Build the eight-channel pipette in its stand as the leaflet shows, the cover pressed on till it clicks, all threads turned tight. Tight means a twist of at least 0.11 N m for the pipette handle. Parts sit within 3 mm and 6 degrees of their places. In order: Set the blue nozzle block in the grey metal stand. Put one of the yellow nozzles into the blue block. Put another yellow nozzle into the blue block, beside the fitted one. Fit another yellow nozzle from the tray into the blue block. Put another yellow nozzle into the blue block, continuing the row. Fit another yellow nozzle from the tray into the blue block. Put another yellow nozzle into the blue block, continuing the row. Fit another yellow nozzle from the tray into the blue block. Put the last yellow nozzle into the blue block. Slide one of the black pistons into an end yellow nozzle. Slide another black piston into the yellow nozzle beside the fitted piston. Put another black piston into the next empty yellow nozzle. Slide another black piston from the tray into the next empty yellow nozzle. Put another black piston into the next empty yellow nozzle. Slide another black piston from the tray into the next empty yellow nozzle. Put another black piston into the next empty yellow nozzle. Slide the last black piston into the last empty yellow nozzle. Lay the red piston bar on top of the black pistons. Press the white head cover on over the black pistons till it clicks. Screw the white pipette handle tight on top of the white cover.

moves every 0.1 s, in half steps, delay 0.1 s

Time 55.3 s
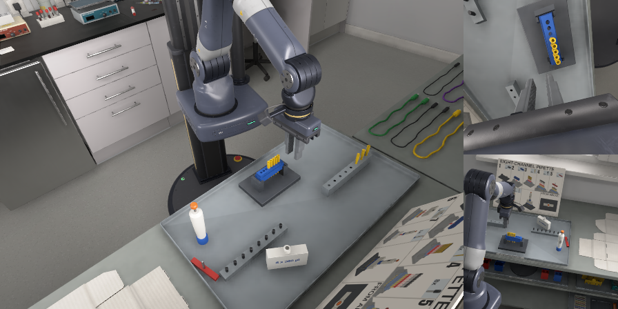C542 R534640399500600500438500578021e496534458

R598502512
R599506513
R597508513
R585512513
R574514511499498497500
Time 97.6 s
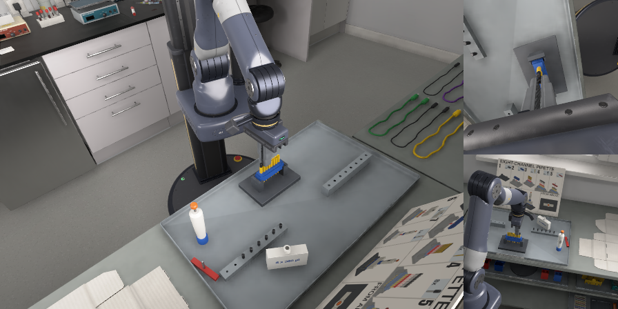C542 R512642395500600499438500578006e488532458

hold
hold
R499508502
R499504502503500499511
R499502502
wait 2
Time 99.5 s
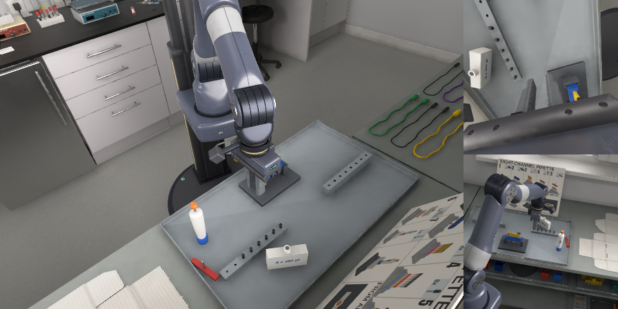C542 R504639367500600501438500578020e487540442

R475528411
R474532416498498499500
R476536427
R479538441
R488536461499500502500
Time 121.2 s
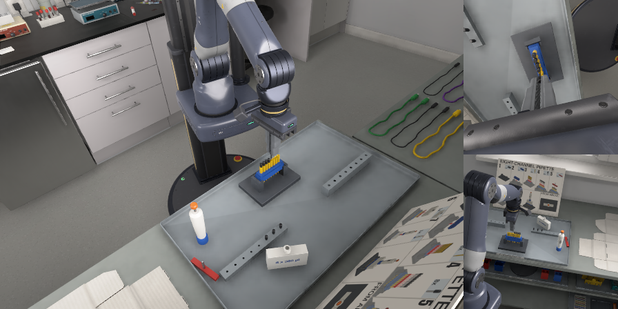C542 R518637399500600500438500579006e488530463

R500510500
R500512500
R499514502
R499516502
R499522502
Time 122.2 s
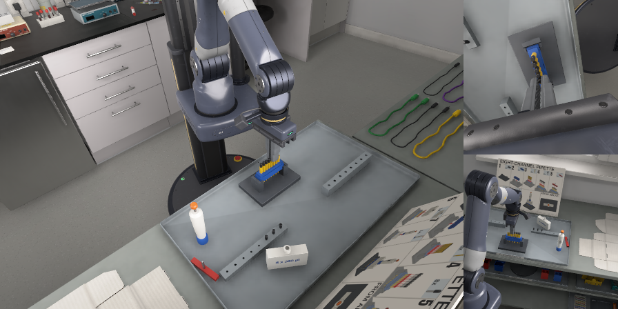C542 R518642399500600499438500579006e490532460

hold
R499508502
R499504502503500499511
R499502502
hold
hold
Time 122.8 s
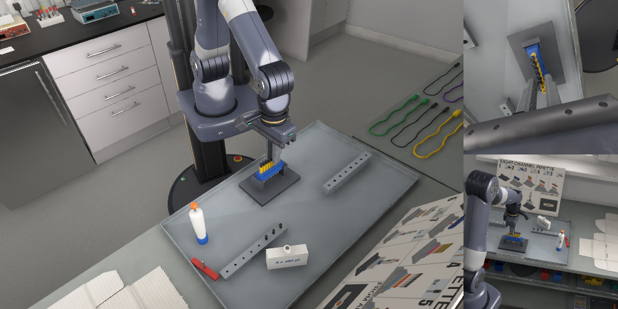C542 R518643399500600500438500579017e490532460

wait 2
R498486499498500499503
R498472496
R495470475500500500500
R491476448
R487490425
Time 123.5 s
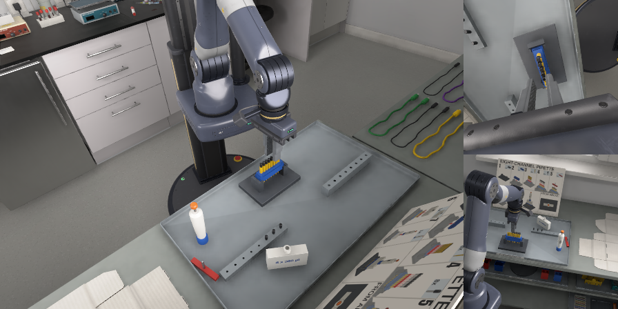C542 R517638395500600500438500579020e489531461

R486504409500498500500
R482516400
R483524402
R485530404
R484536408
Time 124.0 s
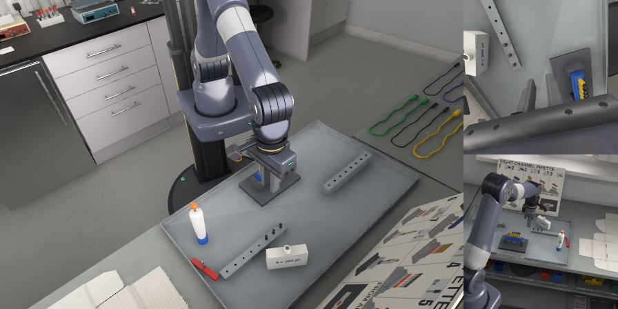C542 R513641370500600501438500578020e490541443

R485540421
R489542437
R493542457
R496536473498498499500
R498526489
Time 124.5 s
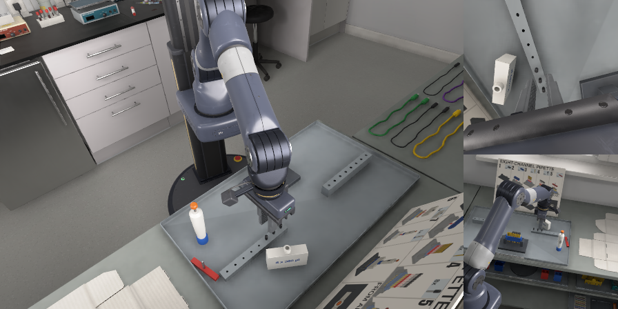C542 R510652352500600501437500578020e491555426

R499516497
R499508502
hold
hold
hold
R500508500
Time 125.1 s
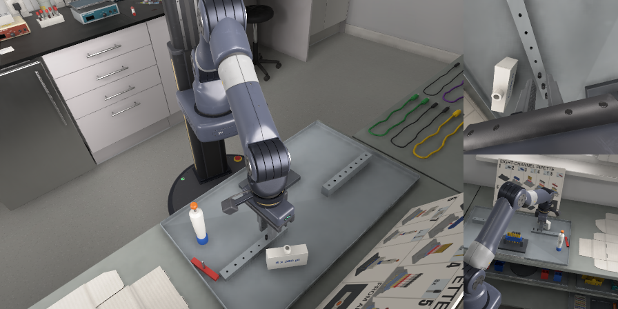C542 R510656351500600500437500578020e492558424

R500518500
R499520502
R499514502
R499506502
hold
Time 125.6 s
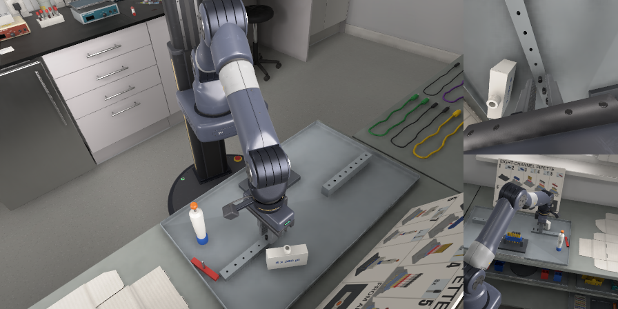C542 R510660351500600500437500578020e492560423

R499498502499500502480
hold
R499498502500500500500
hold
hold
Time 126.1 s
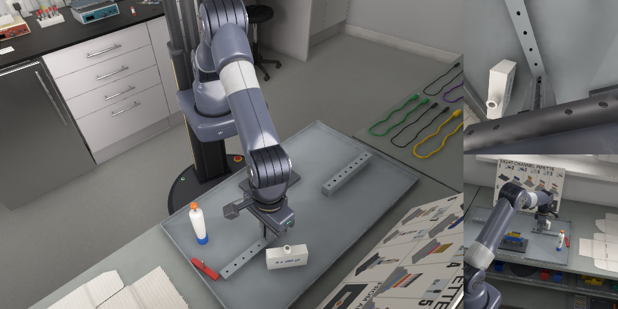C542 R510660351500600500437500578006e492560423

hold
R499488502
R499474502
R500456507
R502444516
R507436536
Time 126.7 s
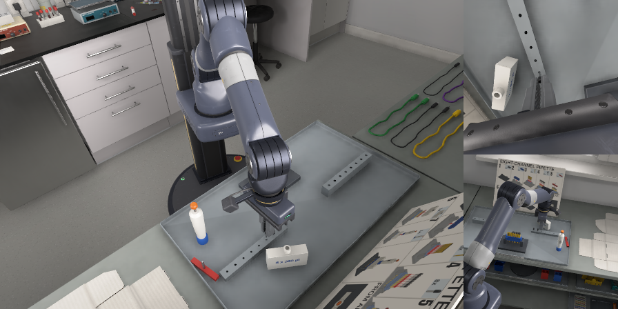C542 R510653352500600500437500578006e492557425

R511438560
R514444576500502500500
R516454585
R518462589
R518466593
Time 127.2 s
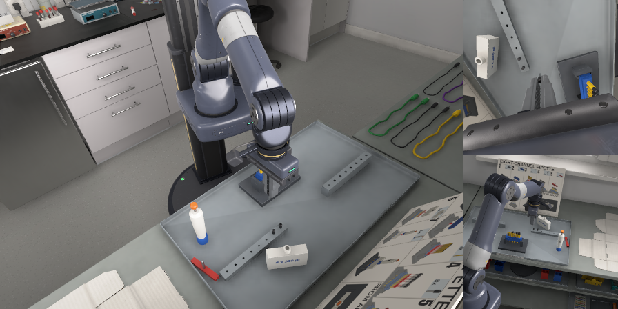C542 R514639370500600499438500578006e491543440

R518472593
R517478590
R515484582
R513490571503502499500
R510496557
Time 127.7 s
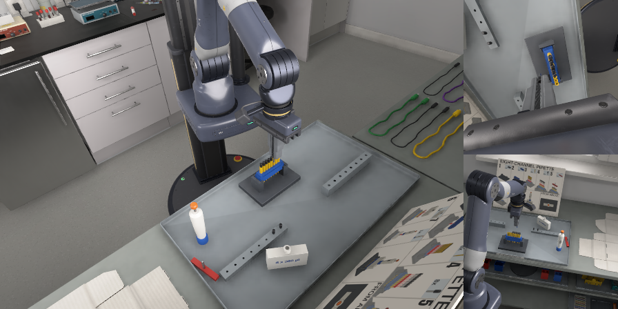C542 R519632394500600499438500578006e489532459

R506502542
R503508524500500500500
R501510510
R501506503
hold
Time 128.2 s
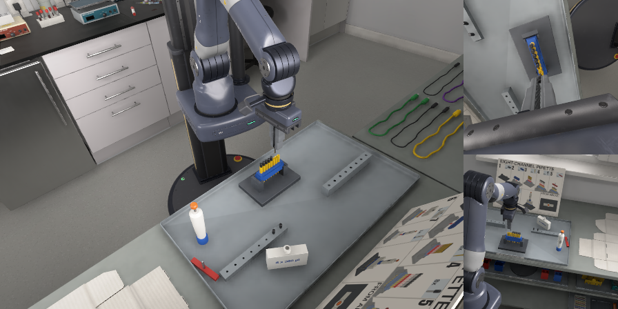C542 R520634402500600500438500579006e488530465

hold
hold
R493506496
R490512493
R493514496
R496512499
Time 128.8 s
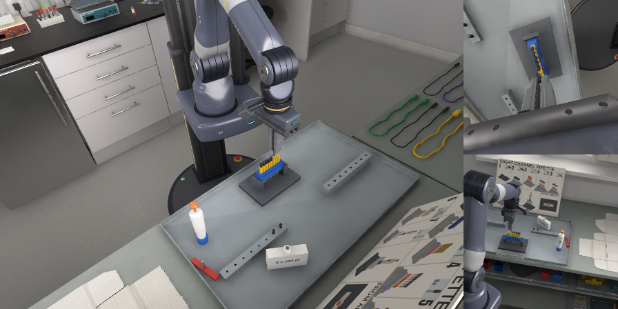C542 R519636401500600500438500579006e488530464

R497510501
R499510502
R500512500
R500514500
R499518502
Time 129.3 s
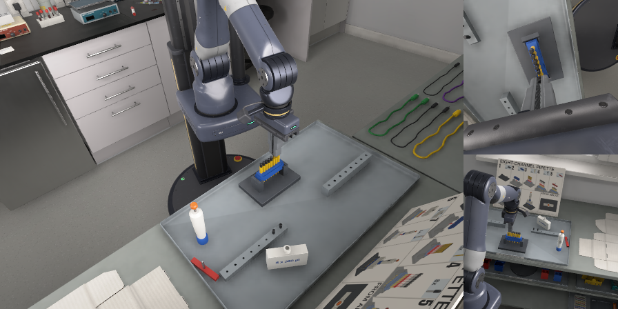C542 R519639401500600500438500579006e489531462

R499520502
R499522502
R499520502
R499518502
R499516502
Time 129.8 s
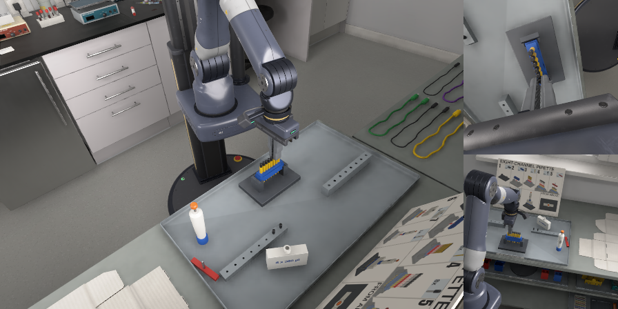C542 R519642401500600500438500579006e490531461

hold
hold
R499508502
R499504502500500500511
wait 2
R497498501
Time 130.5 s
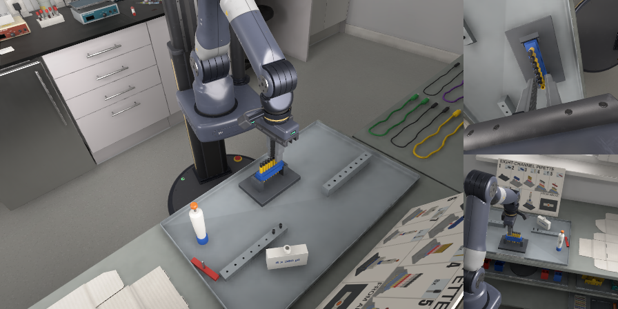C542 R519643401500600500438500579017e490532460

hold
hold
hold
R500486500500500500503
R501474496
R497470476
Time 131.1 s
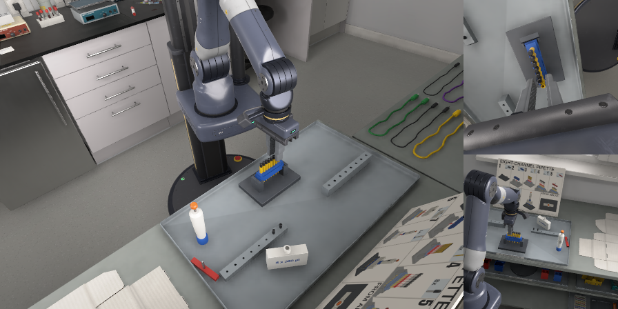C542 R519641400500600500438500579020e490531461

R493474452
R491488430501498498500
R491504412
R489516404
R489524404
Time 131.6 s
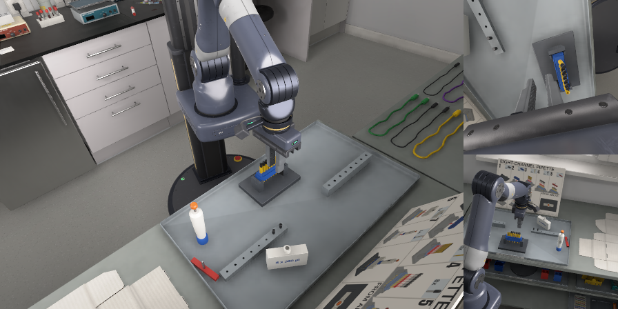C542 R518638383500600500438500578020e490535453

R489532404
R490538410
R490542424499498502500
R494542441
R496540459
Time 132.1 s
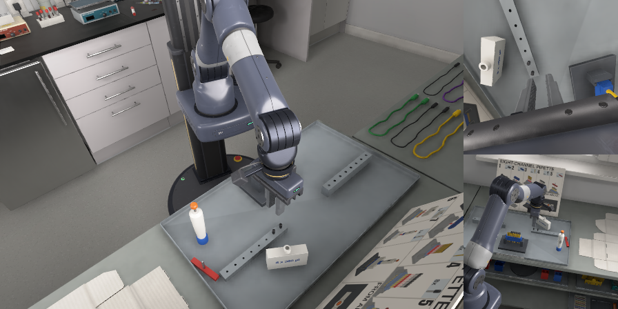C542 R515648360500600501437499578020e493549433

R497534476498500499500
R497524491
R498516499
R500508500
hold
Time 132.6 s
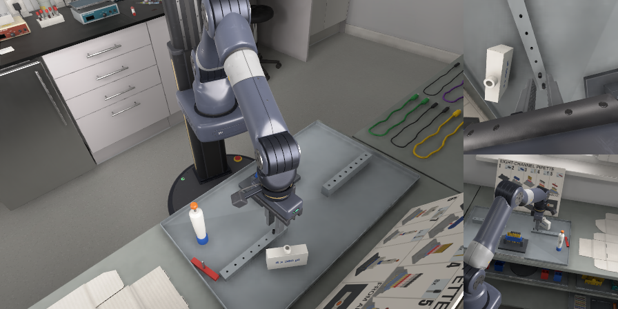C542 R514655355500600500437500578020e494556426

hold
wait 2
R499508504
R499518504
R499518502
R499514502
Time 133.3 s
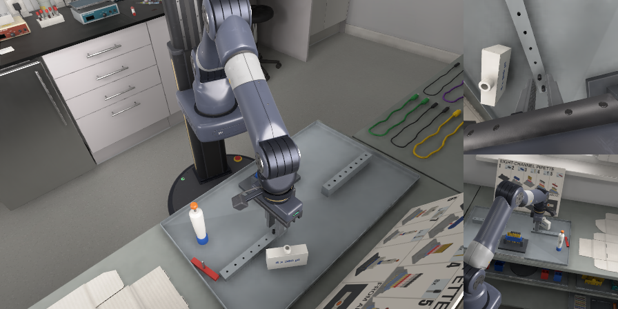C542 R515658355500600500437500578020e494557425

hold
R499500502
R499498502500500500480
hold
hold
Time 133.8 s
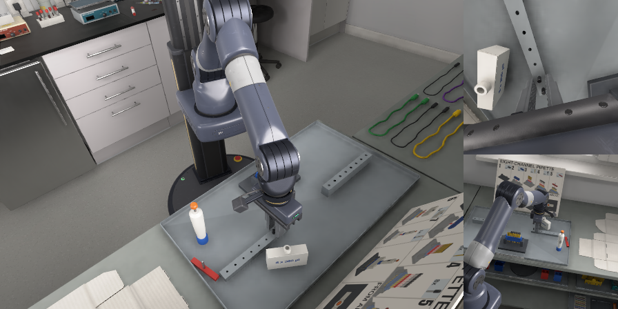C542 R515660355500600500437500578015e494558425

hold
hold
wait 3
R497484501
R499468502
R501450510
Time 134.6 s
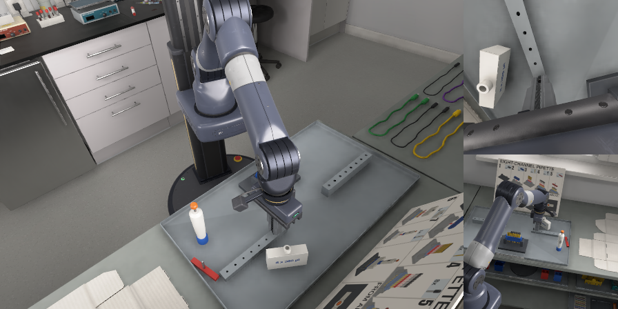C542 R514658355500600500437500578006e494557425

R503438521
R505432547
R510436572500502500500
R513444590
R514452598
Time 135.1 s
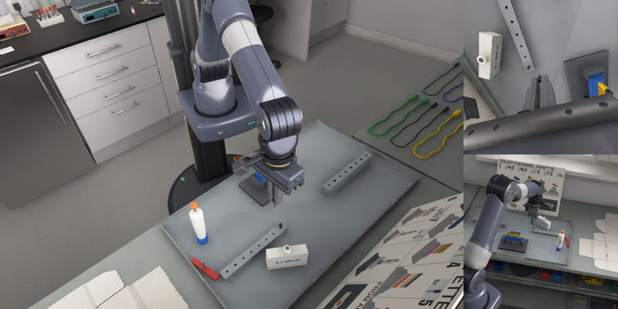C542 R516641367500600500438500578006e493546436

R513462600
R515468601
R514476595
R511484584
R508494568
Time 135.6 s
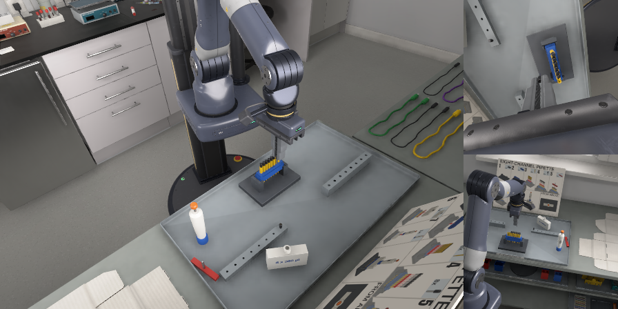C542 R521633393500600499438500578006e490532458

R506500552500502500500
R503508531
R501510513
R499508504
hold
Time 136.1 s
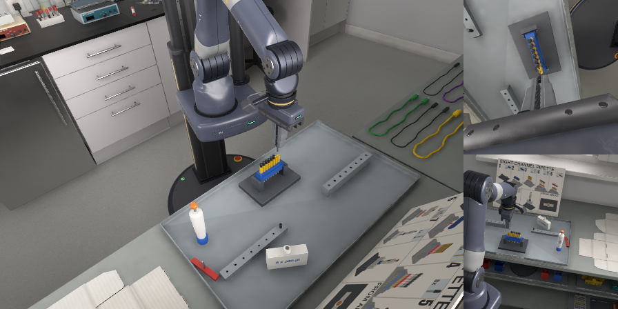C542 R522634403500600500438500579006e489529466

hold
hold
R494506494
R491512492
R494512494
R498512499
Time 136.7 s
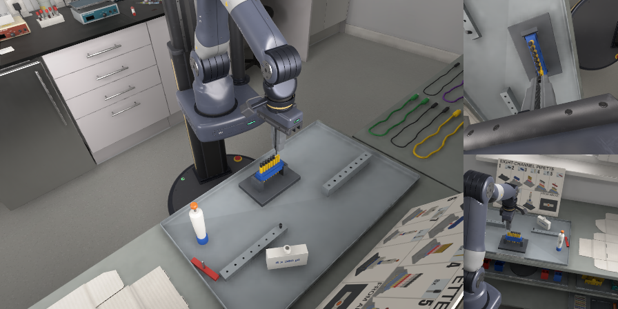C542 R521636402500600500438500579006e489530465

R499510502
R499508502
R500510500
R498516499
R497518501
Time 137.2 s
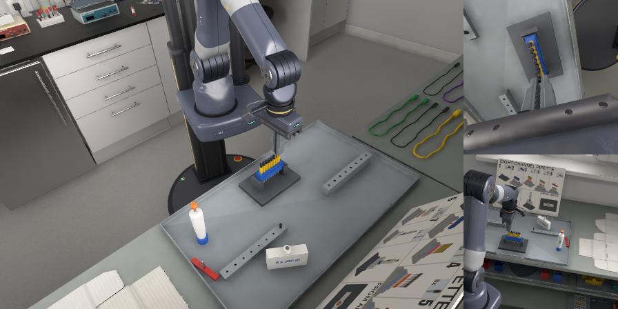C542 R521639402500600500438500579006e490530463

R499520502
R500524500
R498522499
R498520499501500498500
R498518499
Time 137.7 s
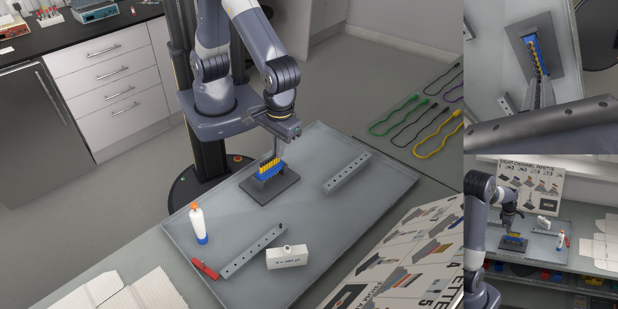C542 R521642402500600500438500579006e491531461

R500516500
hold
hold
R500508500
R500502500500498500511
hold
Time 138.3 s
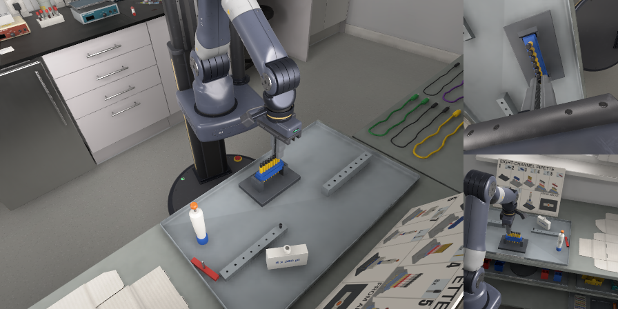C542 R521643402500600500438500579006e491531461

R497502501501500498500
R497498501
hold
hold
hold
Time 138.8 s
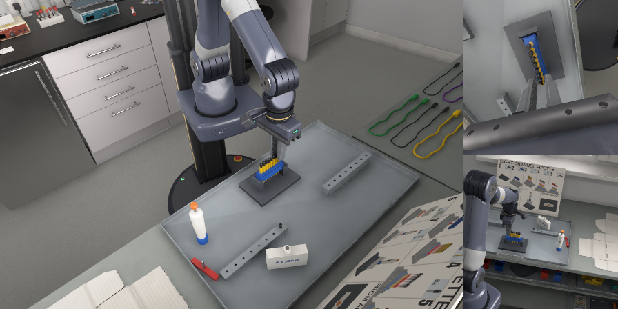C542 R521643402500600500438500578017e491532461

R499488502
R499476497500500500503
R497470479
R497472457
R496488433
R494504415
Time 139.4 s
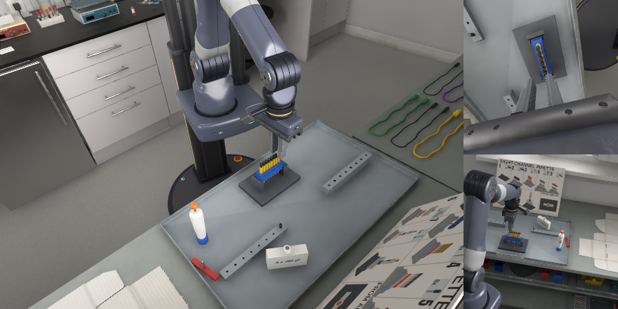C542 R521637397500600500438500578020e490532460

R494516407500498500500
R494524407
R495534410
R496538416
R496540430
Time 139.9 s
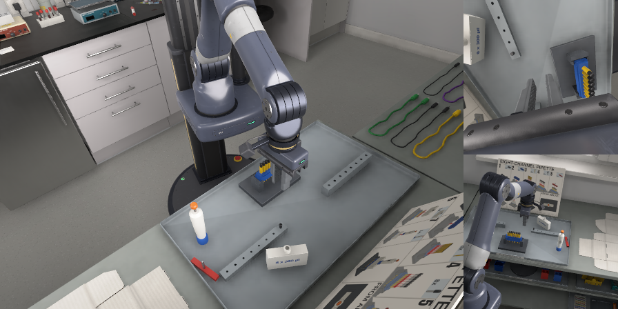C542 R520642372500600501437500578020e494542441

R496542445
R498540463
R499534480
R498524492
R498516499
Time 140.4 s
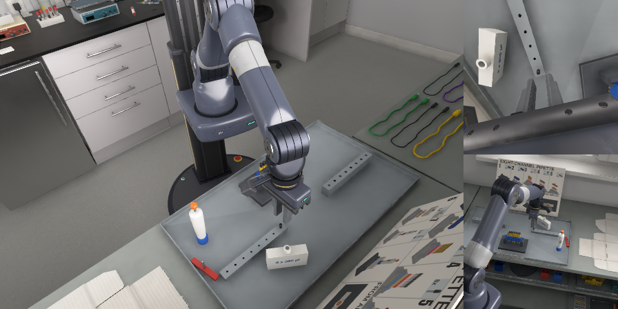C542 R519653359500600501437500578020e496554429

hold
hold
hold
R499510502
R500520500
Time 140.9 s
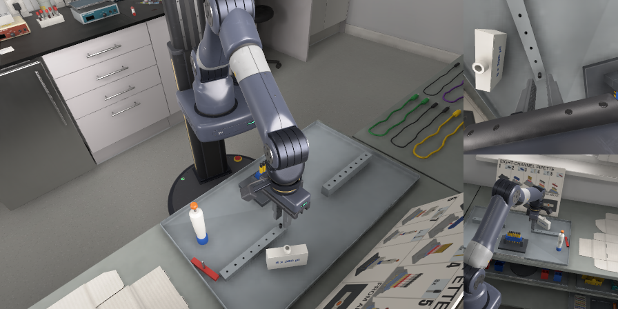C542 R519656358500600500437500578020e496555428

R499520502
R499512502
R499506502
hold
hold
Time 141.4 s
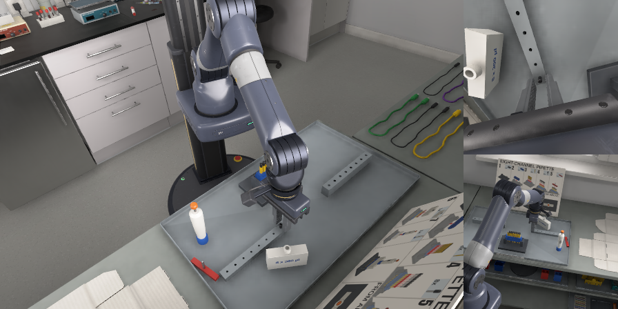C542 R519660358500600500437500578020e497556427

R499498502500498500480
hold
hold
hold
hold
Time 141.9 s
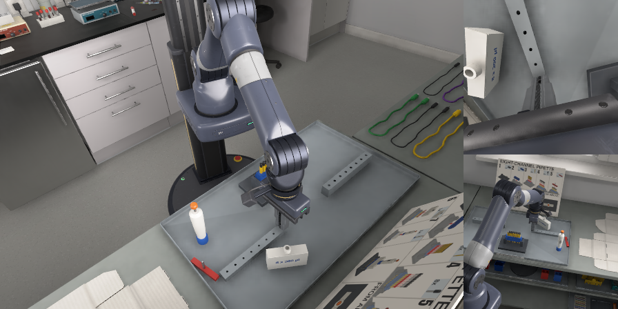C542 R519660358500600500437500577006e497557427

hold
R499486502
R499470502
R500450507
R500438519
R503432543500502500500
R505434568
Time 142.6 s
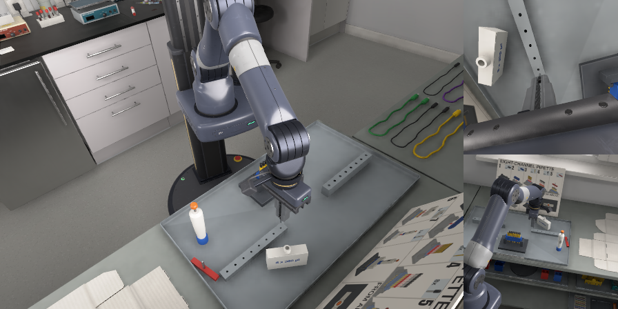C542 R519650360500600500437500577006e495552431

R508442587
R508452594500500500500
R508460596
R510468598
R508476594
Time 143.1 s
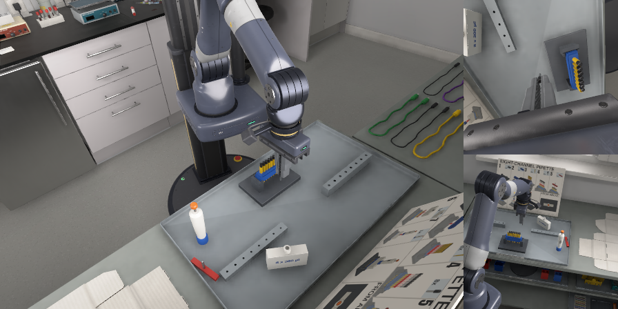C542 R522636382500600499437501578006e492536451

R505484583500502500500
R505492565
R506500549
R503508528
R501510513
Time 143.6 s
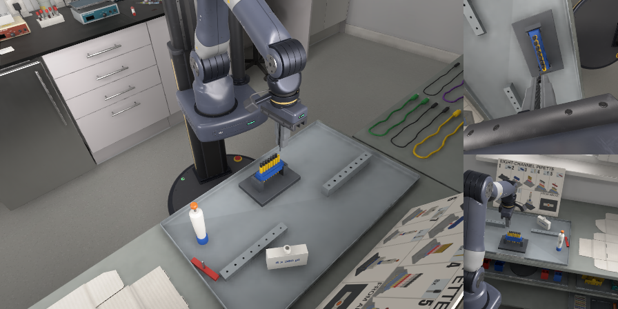C542 R524633403500600499438501579006e489529466

R498506503
R497502501
hold
hold
R495506497
R492512494
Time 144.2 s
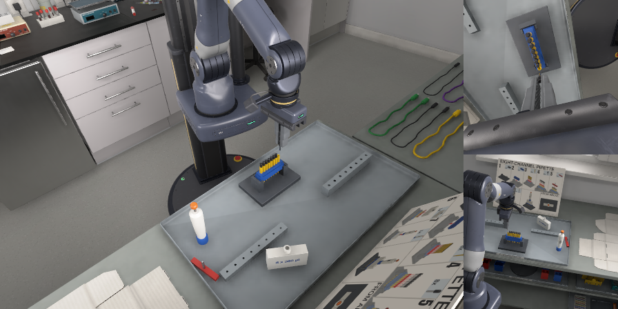C542 R524634404500600499438501578006e489529467

R493514496
R498512499
R499510502
R499508502
R497512501
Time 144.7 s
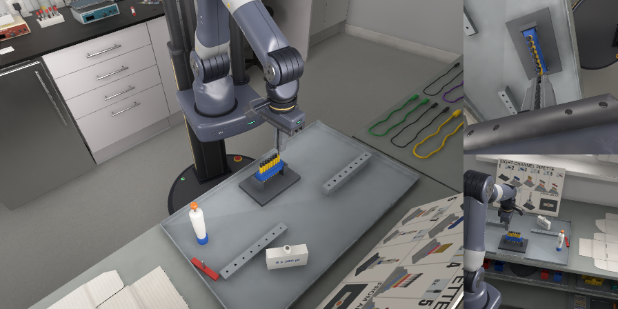C542 R523638403500600499438501578006e490530464

R497516501
R500518500
R500522500
R499522502
R499522502
